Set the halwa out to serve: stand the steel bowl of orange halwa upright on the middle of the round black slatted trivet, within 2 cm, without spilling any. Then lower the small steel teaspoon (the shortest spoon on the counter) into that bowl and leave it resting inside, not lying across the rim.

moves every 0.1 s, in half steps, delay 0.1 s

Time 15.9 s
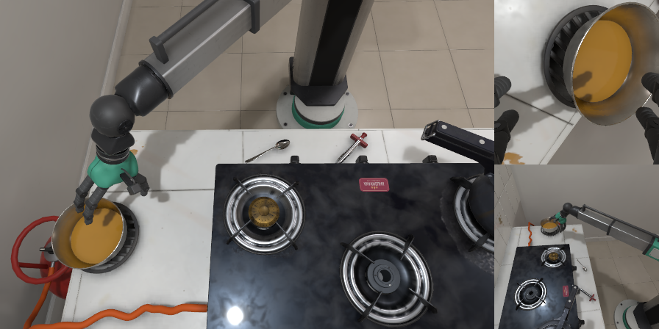C566 R418667305468588465432453444110t518437647i518563647m482563647r482437647e454613345

R547506552493534486500t500506500i500490500m500489500r500511500
R547506552493534486500t500505500i500489500m500489500r500511500
R548504550495534487500t500505500i500489500m500488500r500512500
R549504548495534487500t500506500i500489499m500489498r500512497
R548504545493534486500t500508500i500489495m500489494r500512493
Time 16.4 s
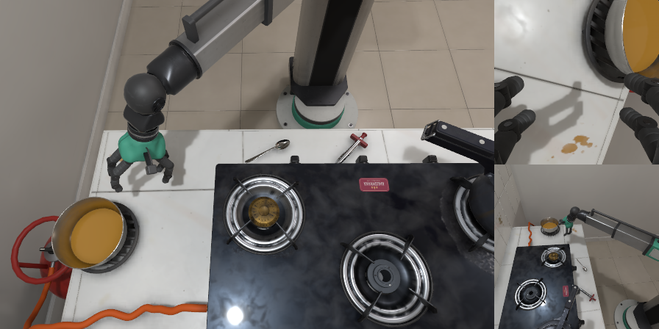C566 R431668319468590470413460473086t518446647i518548647m482547646r482454646e467613356

R547504543492534488500t500508500i500488490m500488488r500513487
R549504542494534489500t500509498i500487485m500488486r500512487
R550504540494534489500t500509494i500489488m500489489r500510490
R551504538494534489500t500509491i500490493m500489495r500510496
R553504534494534489500t500510488i500490498m500490499r500509499
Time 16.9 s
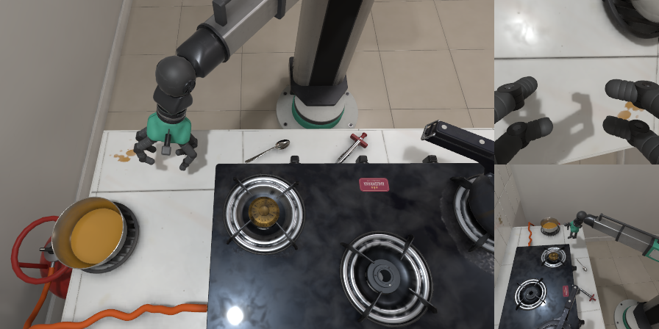C566 R445669331469591474405470506053t518461641i518529631m482529631r482472631e480613366

R553504533494536489500t500511489i500494500m500495500r500505500
R554504531494536489500t500509493i500495500m500495500r500505500
R556504527494534489500t500508497i500496500
R557502523493534490500t500507499
R561502521493536490500t500503499i500498499m500498499r500502499
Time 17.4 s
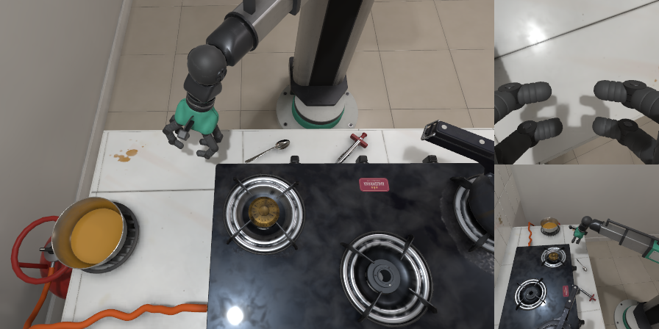C566 R461670339470593478410481539030t518475631i518521631m482521631r482480631e494613372

R562502519495536491500t500507497i500490495m500490495r500510495
R563504515495534491500t500501500i500498499m500498499r500502499
R565504511493536490500t500506498i500491496m500491496r500508496
R566502510493536490500t500501502i500505503m500505503r500495503
R566502505495536491500r500495502
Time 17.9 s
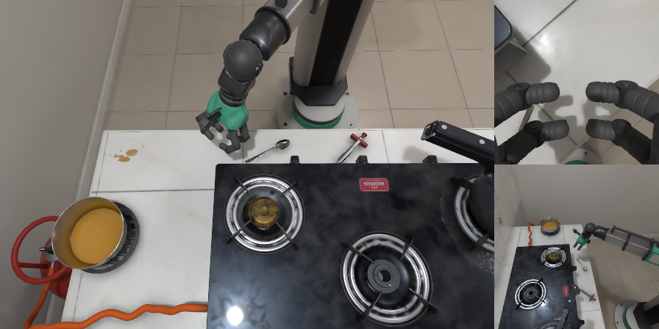C566 R478671343472594483428491568016t518481629i518514628m482514628r482486628e510613374

R568502500495536491500m500506503
R570502496494534493500t500499500i500503501
R563502495496530494500
R553502493496526494500
R541502492497520497500
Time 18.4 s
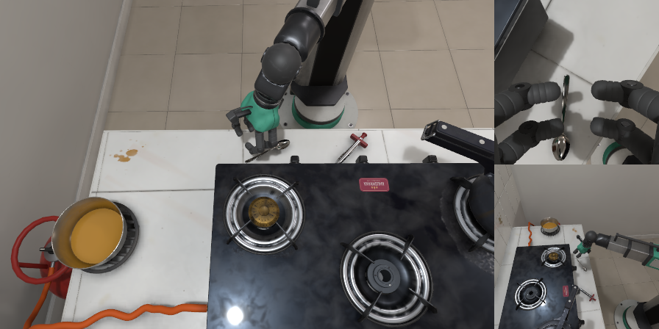C566 R496671342473595487451498587024t518480630i518520631m482520631r482480630e524613372

R531502494497514497500
R516502498499508497500
hold
hold
hold
R500504500
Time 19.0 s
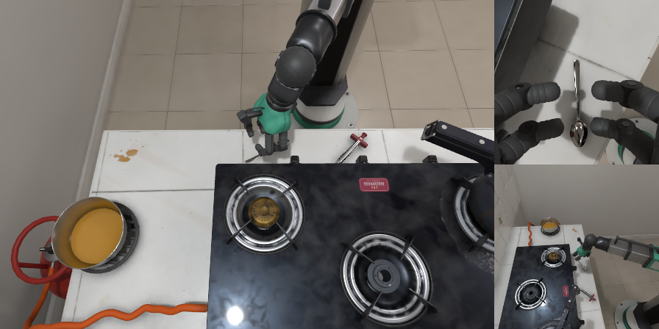C566 R500672341473596488457500590024t518480630i518520631m482520631r482480630e528613371

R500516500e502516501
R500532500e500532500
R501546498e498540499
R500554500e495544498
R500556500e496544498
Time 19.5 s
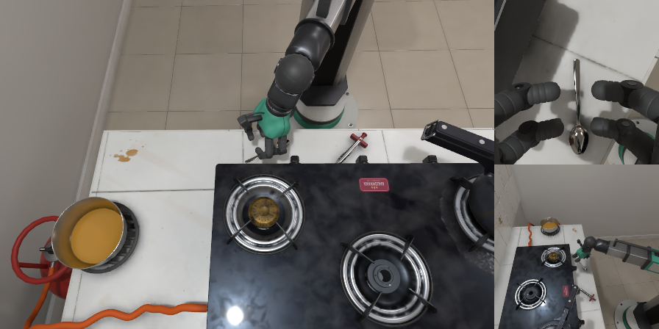C566 R500679341474596488457500590024t518480630i518520631m482520631r482480630e527621371

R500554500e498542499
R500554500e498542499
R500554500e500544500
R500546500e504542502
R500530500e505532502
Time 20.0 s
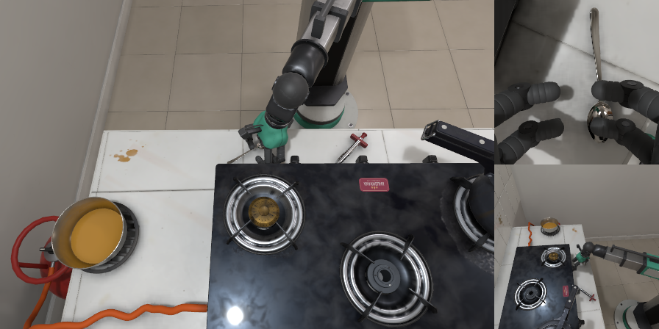C566 R500692341474596488457500590024t518480630i518520631m482520631r482480630e527634371

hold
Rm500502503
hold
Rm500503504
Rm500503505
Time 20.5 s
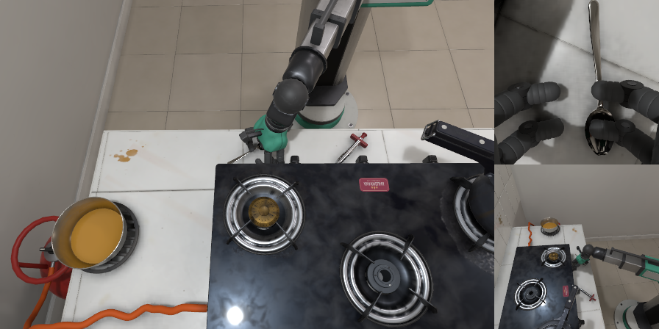C566 R500694342473596489457499590024t518480630i518520630m482519628r482480630e527635371

R502498496
R501486498m500504506e503486503
R501470498e502470505
R498462499m500501502e500464504
R500468500m500498498e501470503
R500484500e501484503
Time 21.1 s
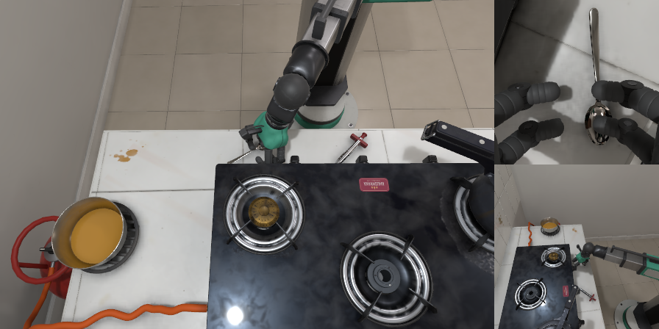C566 R500688341473596488457499590024t518480630i518520631m482522633r482480630e527628371

hold
hold
R486500502m500500499
R470500504499498502500
R452500500
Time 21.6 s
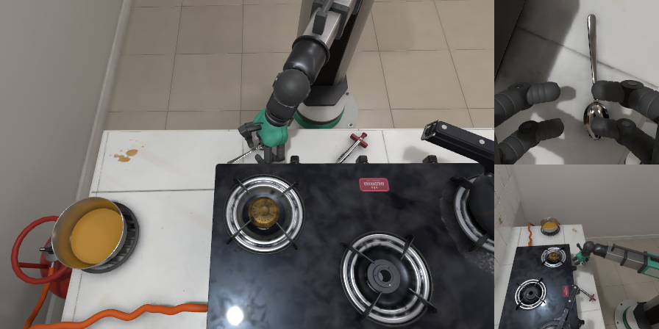C566 R498687342473596488457500590024t518480630i518520631m482520631r482480630e525628372

R445500495498496499500
R456500491
R472500494499498502500
R488500497
hold
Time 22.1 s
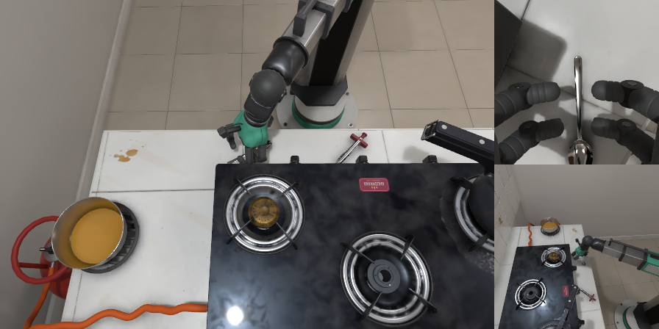C566 R487687340473595486455500589024t518480630i518520631m482520630r482480630e516628370

hold
hold
R500504500
R500516500e501516498
R500530500e499530497
R500536500e499536497
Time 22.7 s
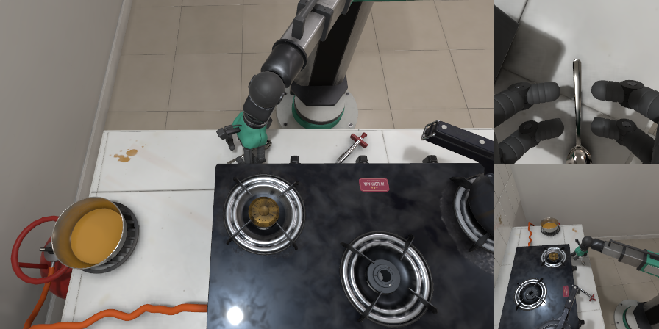C566 R487689340473595486455500589024t518480630i518520631m482520630r482480630e516630370

R500530500e499530497
hold
R500502500
hold
hold
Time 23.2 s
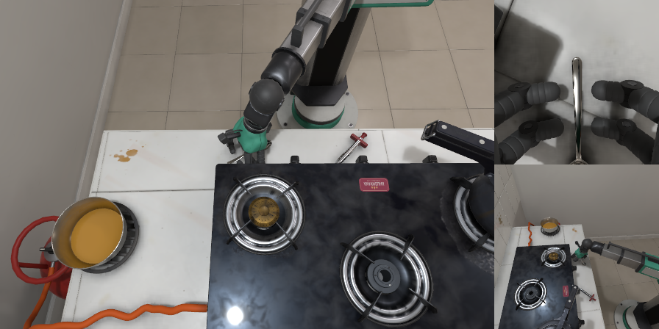C566 R487694340473595486455500589024t518480630i518520631m482520630r482480630e516635370

hold
Rt500505500i500495500m500495500r500505500
hold
Ri500495500
Rt500503500i500495500m500495500r500505500
Ri500495500m500495500r500505500
Rt500503500i500495500m500495500
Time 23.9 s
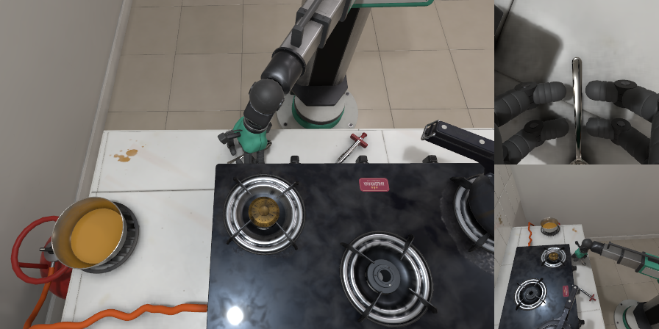C566 R487694340473595486455500589013t518485630i518514631m482514630r482486630e516635370

Rt500503500i500495500m500495500r500505500
Rt500504500i500495500m500495500r500505500
Rt500504500i500495500m500495500r500505500
Rt500504500i500495500m500501500r500499500
Rt500504500m500501499
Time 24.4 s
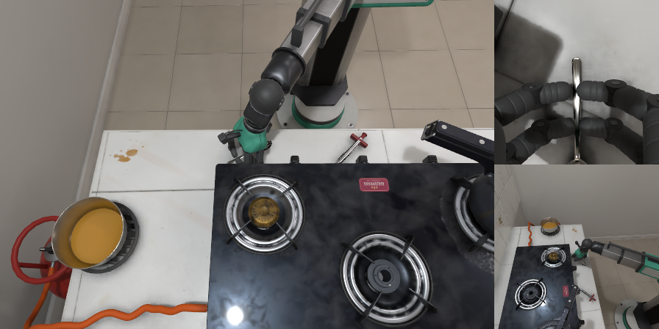C566 R487694340473595486455500589000t518490631i518507631m482509632r482491631e516635370

Rt500504500
Rt500500499i500498499m500497499r500502499
Rt500501498i500496497m500495498r500505498
hold
Ri500496498
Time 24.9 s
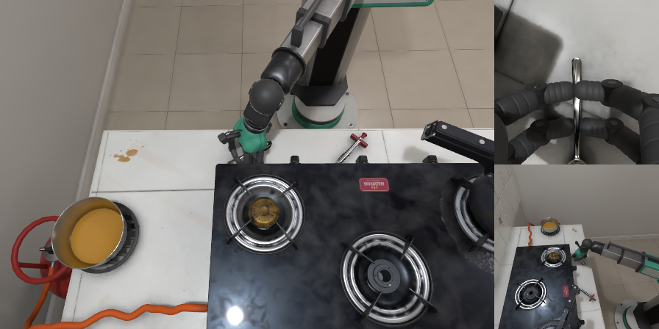C566 R487694340473595486455500589000t518492630i518505631m482509630r482490631e516635370

hold
R500498500
R500488500e498488499
R500472500e498472499
R500458500e500460500
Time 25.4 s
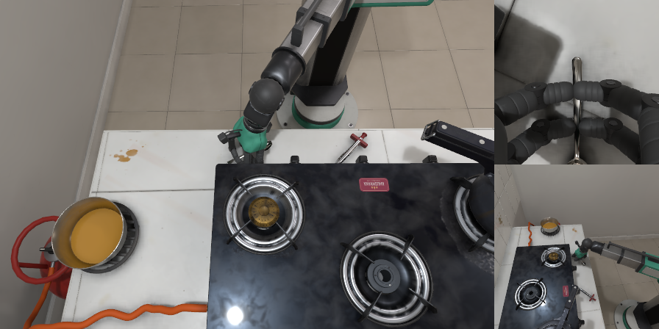C566 R487692340473595486455500589000t518492630i518504631m482509630r482491631e516632370

R500446500e504456502
R500442500e505456502
R500444500e504456502
R500444500e502456501
R500446500t500501499i500498498e500456500
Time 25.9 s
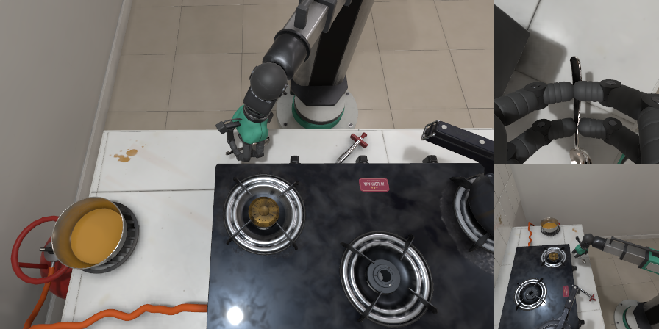C566 R487681340471595485455500589000t518492630i518504631m482508630r482491630e517622371

R500448500e501458498
R501446498e501456498
R500448500e500458500
R500454500e496458498
R500468500e495466496
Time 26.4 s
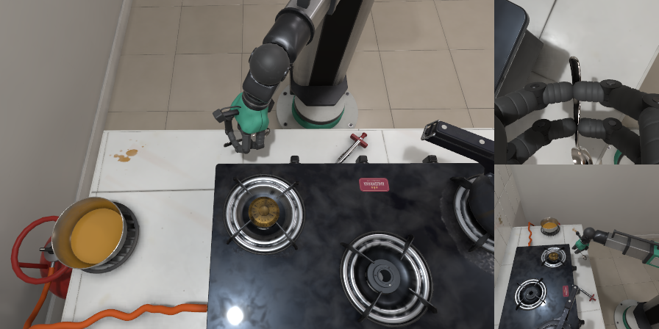C566 R487667340472595486455500589000t518492630i518504630m482508630r482492630e517607371

hold
hold
hold
hold
R500498500
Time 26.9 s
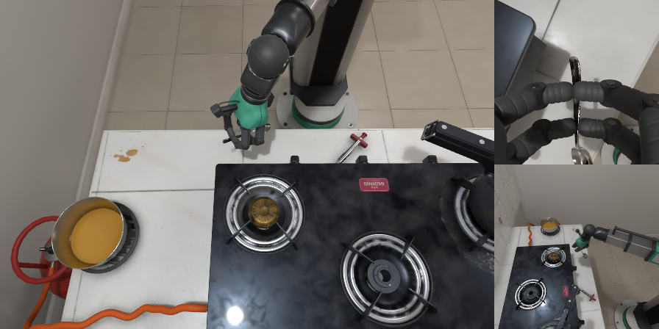C566 R487664340473595486455500589000t518492630i518504630m482508630r482492630e516606370

R500490500e498490499
R500478500e498478499
R500470500e498470499
R500474500e498474499
hold
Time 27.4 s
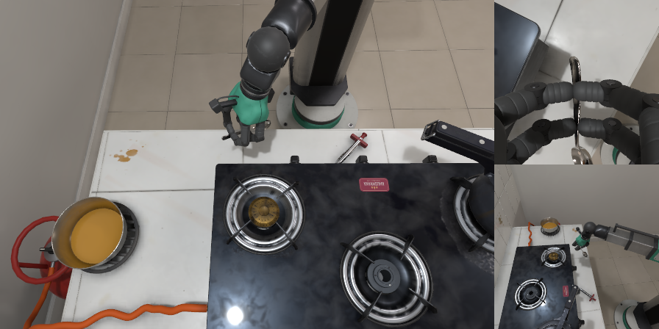C566 R487659340473595486455500589000t518492630i518504630m482508630r482492630e516601370

hold
hold
R483500488500498500500
R463500475500496500500
R441500461501496498500
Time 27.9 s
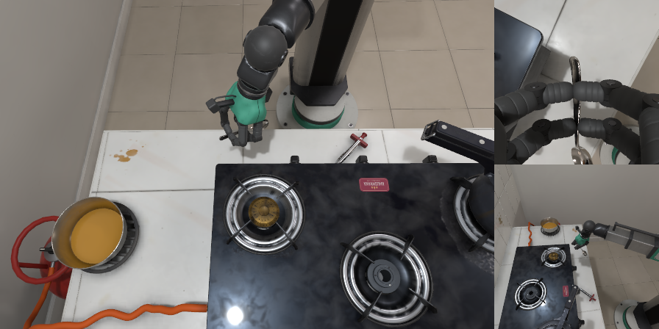C566 R483659338473595486453500588000t518492630i518504630m482508630r482492630e513600368

R427500452501494498500
R421502447500492500500
R421502447502490501500
R423500448502490501500
R421498447500492500500
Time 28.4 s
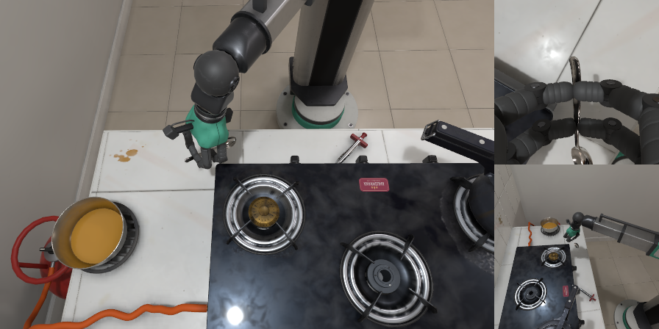C566 R462659323475596485447499585000t518492630i518504630m482508630r482492630e492600353

R421500447501492498500
R421500447501492498500
R421500447500492500500
R422500450500490500500
R423500448500490500500
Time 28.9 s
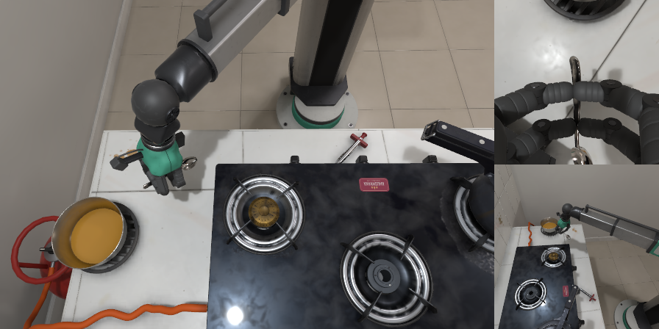C566 R440659309477596484440499580000t518492630i518504630m482508630r482492630e469600339

R421500447500490500500
R421500447500490500500
R421500447500492500500
R423500448500492500500
R423500448500492500500
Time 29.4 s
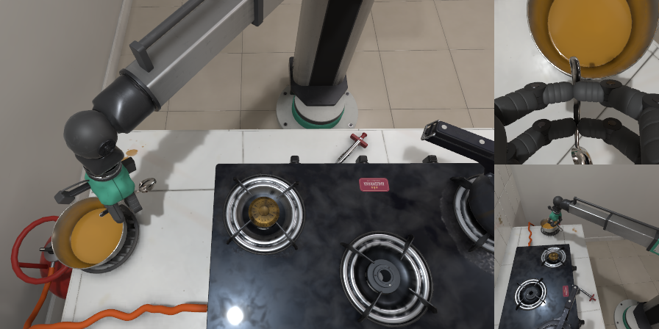C566 R418659294479596482433499574000t518492630i518504630m482508630r482492630e447600324

R421500447500492500500
R423500448498492499500
R433500455498492499500
R442500463499494502500
R456500471499496502500
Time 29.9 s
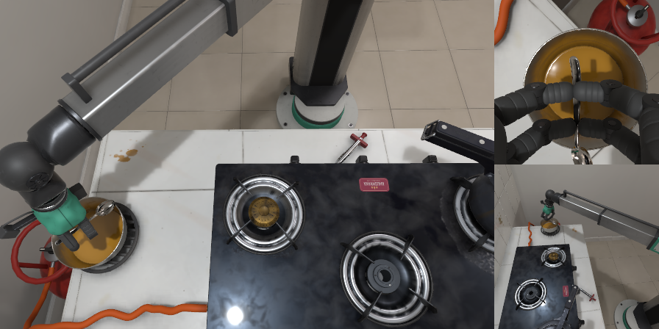C566 R399659281481596480428500569000t518492630i518504630m482508630r482492630e427600312

R470500480500498500500
R485498489
hold
hold
Ri500498499
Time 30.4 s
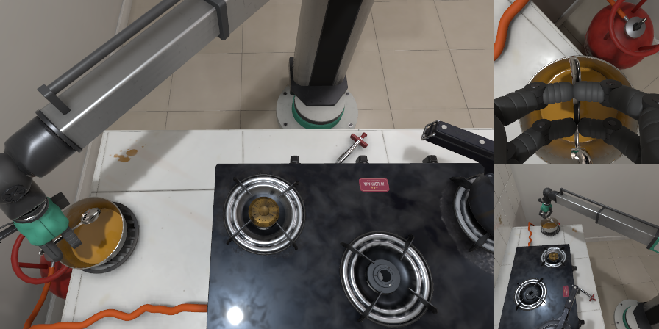C566 R395659278481596480427500569000t518492630i518504630m482508630r482492630e423600309

R500502500
R500510500e500510500
R500524500e500524500
R500538500e498536499
R500550500e496542498
R500558500e494544495
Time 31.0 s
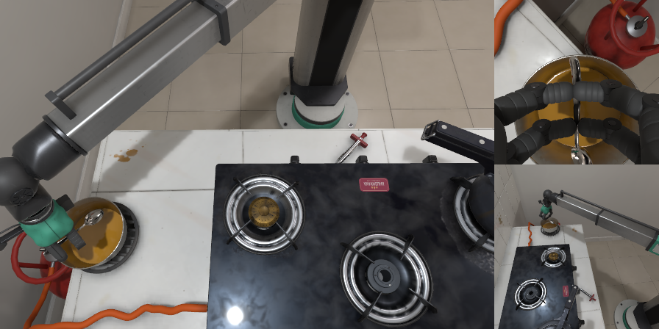C566 R395665278481596480427500569000t518492630i518504630m482508630r482492630e423607309

R500556500e495544496
R500554500e498542499
R500554500e498542499
R500550500t500501500e500542500
R500538500e505540504
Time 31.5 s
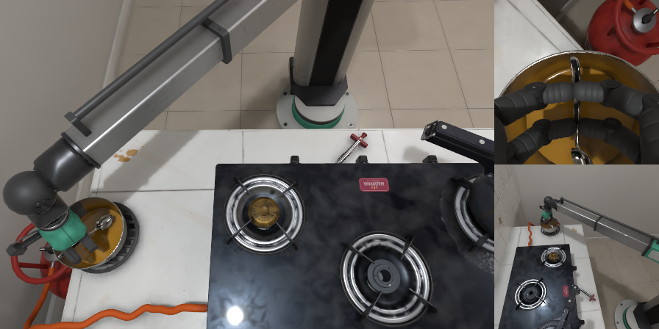C566 R395678278482596481427500569000t518492630i518504630m482508630r482491630e423620309

hold
Rt500501499
hold
hold
hold
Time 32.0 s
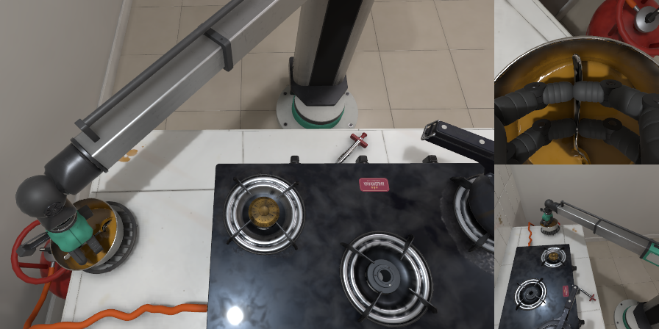C566 R395681279481596480427500569000t518491630i518504630m482508629r482491630e423622309

Ri500499499
Rt500498500i500503500m500501500r500500499
Rt500494501i500509501m500505501r500495500
Rt500491501i500512500m500508501r500492500
Ri500510501m500508502
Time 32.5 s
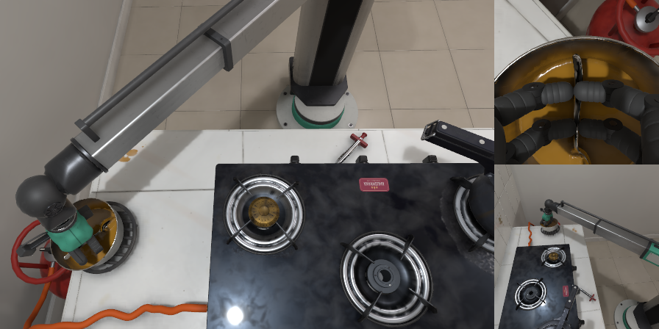C566 R395681279481596480427500569002t518489630i518507630m482509629r482491630e423622309

Rt500497500i500506500m500505500
Rm500502500
hold
Rt500501500
hold
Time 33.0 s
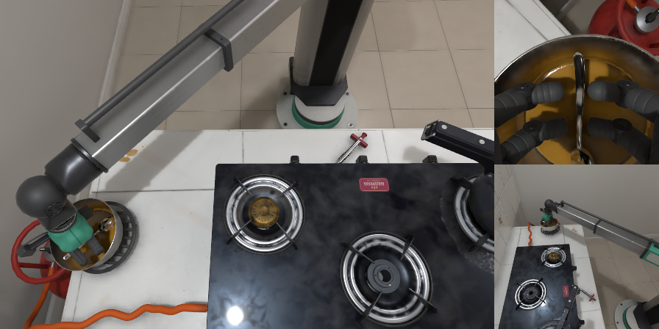C566 R395681278481596480427500569018t518483631i518517630m482517630r482484630e423622309

Ri500499500
hold
hold
hold
R500490500e500490500
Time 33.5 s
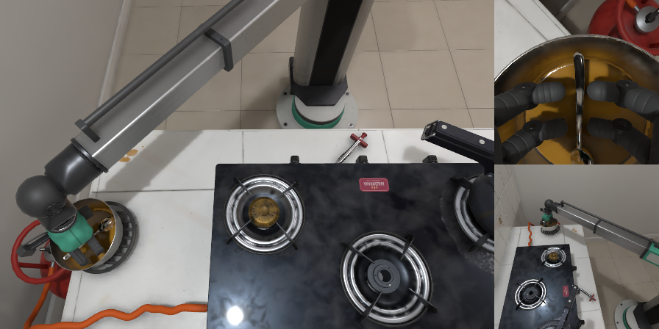C566 R395681278481596480427500569016t518484631i518516630m482517630r482484630e423622309

R500474500e500474500
R500458500e501462503
R500448500e503456503
R500442500e506456507
R500446500e503456503
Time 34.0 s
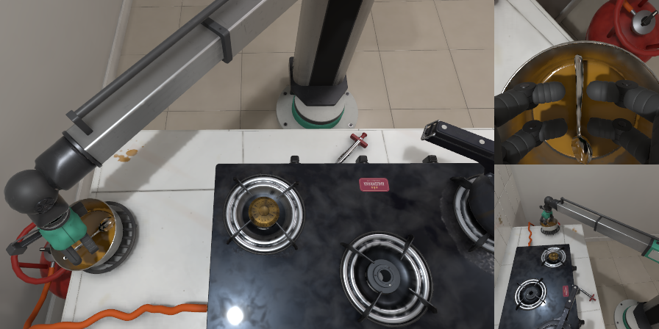C566 R395674278481596480427500569016t518484631i518516630m482517630r482484630e423615309

R500446500e501458503
R500448500e500456500
R500456500e497458497
R500474500e497472497
hold
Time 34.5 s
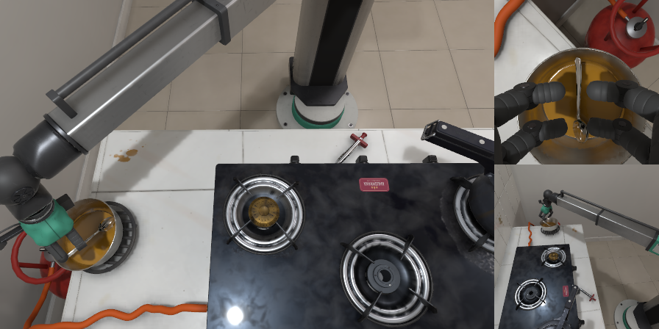C566 R395661278481596480427500569016t518484631i518516630m482517630r482484630e423602309

hold
R516500518t500495500i500505500m500505500r500495500
R534498537499498502500t500487500i500514500m500513500r500486500
R548498554497498503500t500482505i500522509m500521509r500479509
R557498565t500482511i500517511m500517511r500483511
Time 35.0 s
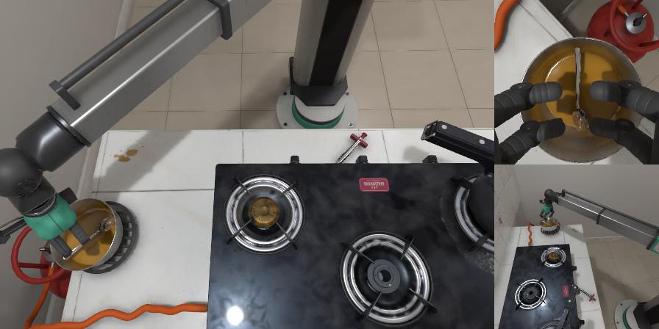C566 R399660284480596480427500568032t518476631i518524631m482524631r482476631e430601317

R561498569497500501500i500513510m500513510r500488510
R562498567497500501500t500494506i500506505m500506505r500494505
R558500565497500501500
R554498561497500501500t500498502
R542498547499500502500t500499500
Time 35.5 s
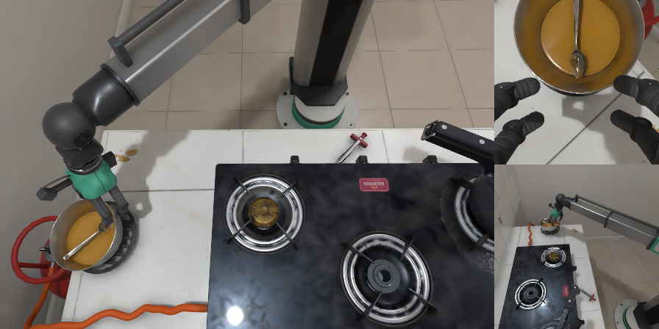C566 R416660302479595477427501568064t518460642i518541643m482541643r482459643e447601337

R529500533
R515502515
Rt500499500
R500500500
hold
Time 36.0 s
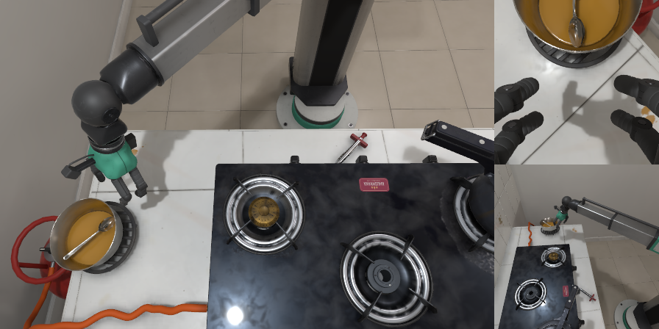C566 R421659308478595477427500568066t518459642i518541643m482541643r482459643e451601341

R500500500
R501500494503494503500
R500500489506486507500
R501500483509476510500
R500500480510470511500
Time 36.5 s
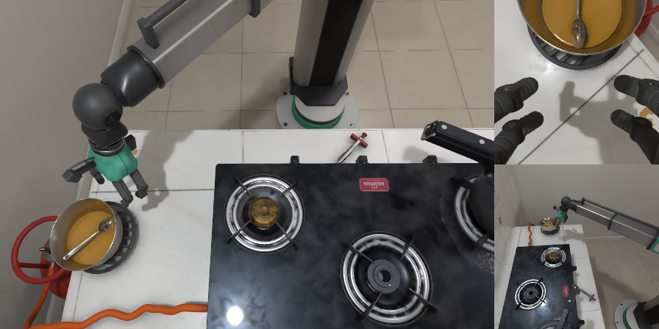C566 R421659307477595477423497564066t518459642i518541643m482541643r482459643e452601340

R501500478512470512500
R501500478514470513500
R501500478514468513500
R500500480514468513500
R500498480515470511500
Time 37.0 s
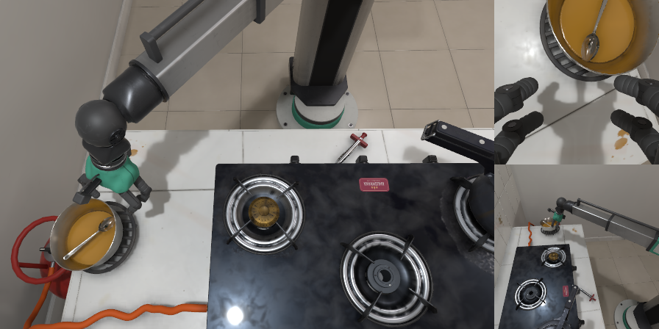C566 R421659301472594482409479535066t518459642i518541643m482541643r482459643e455601330

R500498480515470511500
R500498480515470511500
R500498480515470511500
R501498478516470509500
R501498478516470509500
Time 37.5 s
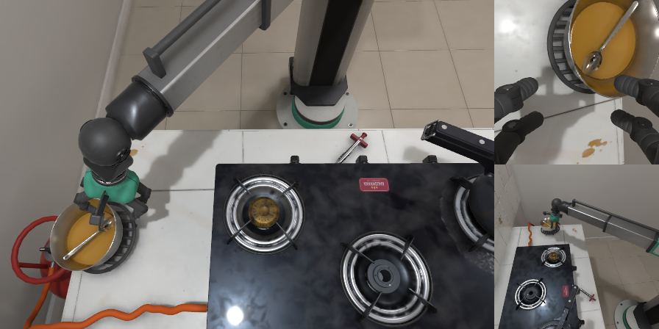C566 R421658295467593487406467503066t518459642i518541643m482541643r482459643e457601323

R500498480514474508500
R500498485512478508500
R501500487508482506500
R500500489507488503500
R500500496504494502500
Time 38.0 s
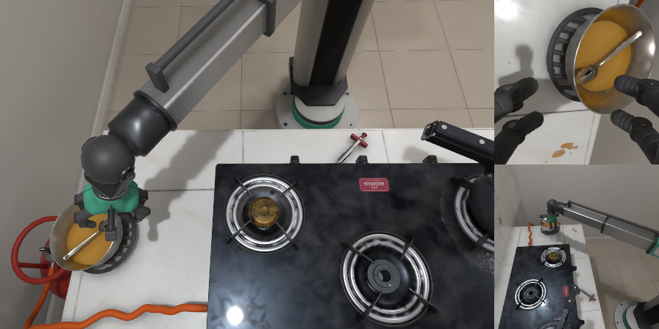C566 R421658291463592490410462480066t518459642i518541643m482541643r482459643e459601318

hold
hold
hold
hold
R500508500e501508498
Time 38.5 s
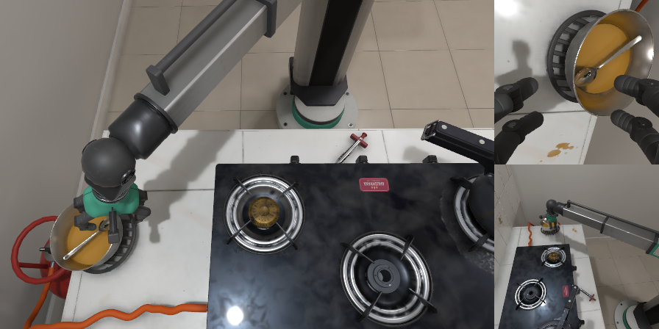C566 R421658291463592490410462477066t518459642i518541643m482541643r482459643e459601317

R500524500e501524498
R498540499e499538497
R498552499e495544498
R500558500e493544497
R500556500e496544498
